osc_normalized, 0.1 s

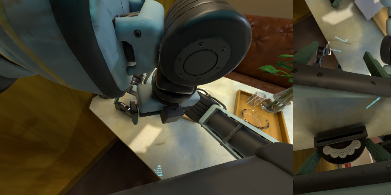R 532 35 50, -56 51 -65, -68 -74 1, 106. L 359 -72 209, 16 7 -98, 2 -100 -7, 110. Base. Head -12 49. Camera 225 -16 452, 65 -13 -75, -20 -98 0

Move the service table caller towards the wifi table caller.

[0.001, 0.003, -0.007, -0.001, -0.007, 0.000, -0.75, 0.000, 0.000, 0.000, 0.000, 0.000, 0.000, -1.00, 0.000, 0.000, 0.000, 0.000, 0.000]
